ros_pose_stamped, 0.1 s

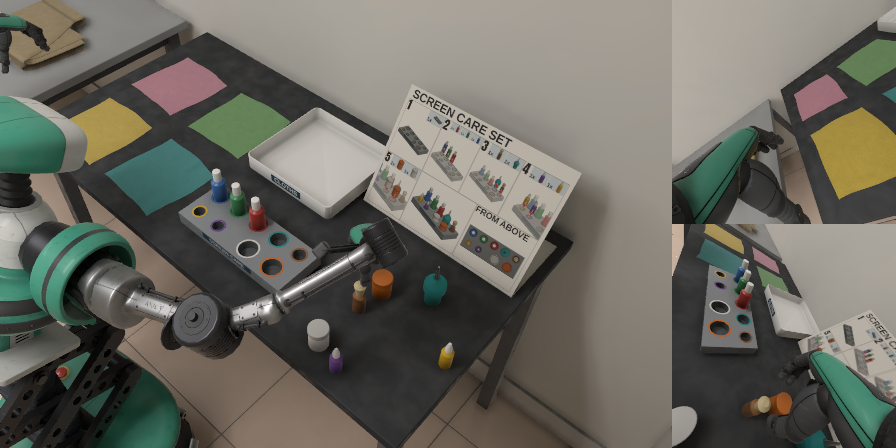R 440 -626 140, 0 -1 -100, 74 67 -1, 49, tips 14 14 124, 24 79 125, 7 79 125, -10 40 66, -21 39 60. L 469 382 214, 0 0 -100, -100 0 0, 96, tips 15 12 123, 21 -106 124, 4 -106 125, -13 -107 122, -28 -104 102. Base. Camera -216 -1005 1124, 55 37 -75, 56 -83 1
right_pose: {position: {x: 0.4401, y: -0.6263, z: 0.1404}, orientation: {x: 0.404, y: 0.915, z: -0.004, w: 0.001}}
right_gripper: {position: 0.0493}
right_thumb: {thumb_x: 0.0145, thumb_y: 0.0145, thumb_z: 0.1244}
right_index: {index_x: 0.0239, index_y: 0.0787, index_z: 0.1254}
right_middle: {middle_x: 0.0068, middle_y: 0.0788, middle_z: 0.1250}
right_ring: {ring_x: -0.0098, ring_y: 0.0400, ring_z: 0.0661}
right_little: {little_x: -0.0215, little_y: 0.0388, little_z: 0.0598}
left_pose: {position: {x: 0.4692, y: 0.3820, z: 0.2143}, orientation: {x: -0.707, y: 0.707, z: -0.001, w: 0.001}}
left_gripper: {position: 0.0960}
left_thumb: {thumb_x: 0.0151, thumb_y: 0.0120, thumb_z: 0.1231}
left_index: {index_x: 0.0211, index_y: -0.1057, index_z: 0.1242}
left_middle: {middle_x: 0.0040, middle_y: -0.1062, middle_z: 0.1253}
left_ring: {ring_x: -0.0125, ring_y: -0.1069, ring_z: 0.1216}
left_little: {little_x: -0.0281, little_y: -0.1044, little_z: 0.1022}
base: {forward: 0.0000, left: 0.0000, turn_left: 0.000}

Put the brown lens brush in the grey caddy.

right_pose: {position: {x: 0.4395, y: -0.6269, z: 0.1160}, orientation: {x: 0.404, y: 0.915, z: -0.003, w: 0.000}}
right_gripper: {position: 0.0494}
right_thumb: {thumb_x: 0.0146, thumb_y: 0.0150, thumb_z: 0.1244}
right_index: {index_x: 0.0232, index_y: 0.0787, index_z: 0.1254}
right_middle: {middle_x: 0.0067, middle_y: 0.0789, middle_z: 0.1250}
right_ring: {ring_x: -0.0099, ring_y: 0.0399, ring_z: 0.0660}
right_little: {little_x: -0.0213, little_y: 0.0387, little_z: 0.0598}
left_pose: {position: {x: 0.4689, y: 0.3820, z: 0.2147}, orientation: {x: -0.707, y: 0.707, z: -0.001, w: 0.001}}
